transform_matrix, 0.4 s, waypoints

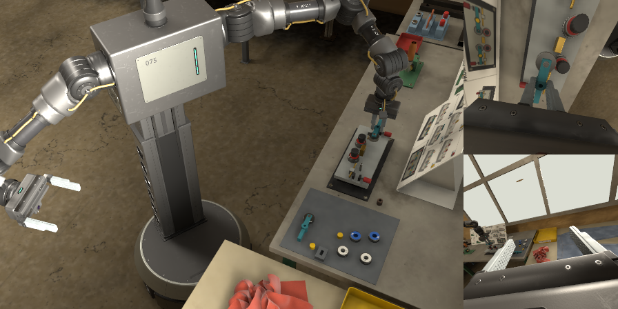R 452 -439 464, 70 71 -7, 71 -70 -5, 110. L 390 638 125, 0 0 -100, -83 -56 0, 21. Camera 1327 -417 1435, -61 30 -73, 49 87 -5
right matrix: 0.081 0.709 0.701 0.452 0.017 -0.704 0.710 -0.439 0.997 -0.046 -0.069 0.464; gripper: 0.110
left matrix: 0.557 -0.831 -0.002 0.390 -0.831 -0.557 -0.004 0.638 0.002 0.003 -1.000 0.125; gripper: 0.021

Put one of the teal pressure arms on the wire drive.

right matrix: 0.083 0.708 0.701 0.453 0.016 -0.704 0.710 -0.440 0.996 -0.047 -0.070 0.463
left matrix: 0.531 -0.847 0.002 0.386 -0.847 -0.531 -0.001 0.642 0.002 -0.001 -1.000 0.121; gripper: 0.000
